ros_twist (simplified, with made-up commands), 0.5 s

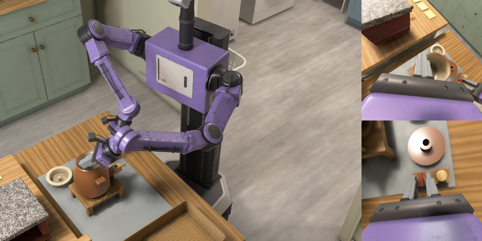R 467 -72 61, 49 -11 -87, -22 -97 0, 24. L 716 51 262, 41 -65 -64, -84 -54 0, 0. Base. Camera 1444 995 1498, -60 -44 -66, -60 80 2

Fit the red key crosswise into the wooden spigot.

right_twist: {linear: {x: 0.000, y: 0.000, z: 0.000}, angular: {x: 0.00, y: 0.00, z: 0.00}}
right_gripper: {position: 0.000}
left_twist: {linear: {x: 0.000, y: 0.000, z: 0.000}, angular: {x: 0.00, y: 0.00, z: 0.00}}
left_gripper: {position: 0.000}
cmd_vel: {linear: {x: 0.000, y: 0.000}, angular: {z: 0.000}}
